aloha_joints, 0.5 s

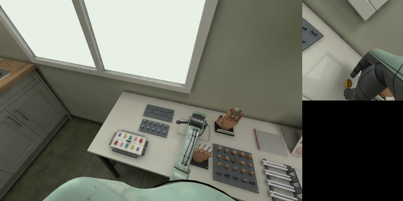R joints -16 11 100 -6 -71 -7, 640 145 52, 9 -16 -98, 94 33 4, 20, tips 19 29 148, 20 83 150, 8 53 90, -13 49 80. Torso joints 669. Base. Head 41 49. Camera 89 52 847, 50 44 -75, 66 -75 0
[-0.278, 0.189, 1.746, -0.113, -1.242, -0.113, 0.17, 0.019, 0.029, 0.148, 0.020, 0.083, 0.150, 0.008, 0.053, 0.090, -0.013, 0.049, 0.080, 0.669, 0.000, 0.000, 0.000, 0.719, 0.848]

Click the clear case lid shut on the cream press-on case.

[-0.277, 0.183, 1.726, -0.113, -1.216, -0.111, 0.16, 0.019, 0.029, 0.148, 0.020, 0.081, 0.150, 0.008, 0.053, 0.090, -0.013, 0.048, 0.080, 0.669, 0.000, 0.000, 0.000, 0.717, 0.849]
